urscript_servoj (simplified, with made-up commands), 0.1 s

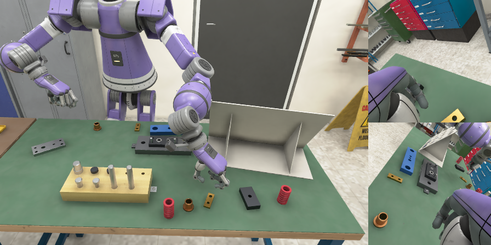R joints 47 50 -42 123 81 -75 -30, 340 -100 144, 0 0 -100, 9 100 0, 26, tips 16 18 107, 16 75 108, 6 43 75, -10 40 66. L joints 58 44 -41 61 21 -81 82, 542 489 58, 0 -1 -100, -28 -96 1, 18, tips 17 -24 106, 17 -70 108, 7 -44 74, -10 -41 66. Torso joints 518. Base. Camera 1079 490 632, -83 -13 -55, -18 98 3
right: servoj([0.8167, 0.8644, -0.7246, 2.1532, 1.4058, -1.3141, -0.5222])
right: rq_move(186)
right: set_thumb([0.016, 0.018, 0.107])
right: set_index([0.016, 0.075, 0.108])
right: set_middle([0.006, 0.043, 0.075])
right: set_ring([-0.010, 0.040, 0.066])
left: servoj([1.0189, 0.7669, -0.7213, 1.0729, 0.3609, -1.4122, 1.4359])
left: rq_move(206)
left: set_thumb([0.017, -0.024, 0.106])
left: set_index([0.017, -0.070, 0.108])
left: set_middle([0.007, -0.044, 0.074])
left: set_ring([-0.010, -0.041, 0.066])
set_torso([0.518])
set_base([0.000, 0.000, 0.0000])

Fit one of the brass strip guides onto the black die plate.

right: rq_move(187)
right: set_middle([0.006, 0.044, 0.075])
left: servoj([1.0307, 0.7042, -0.7264, 0.9349, 0.3122, -1.3753, 1.4937])
left: set_middle([0.006, -0.044, 0.074])
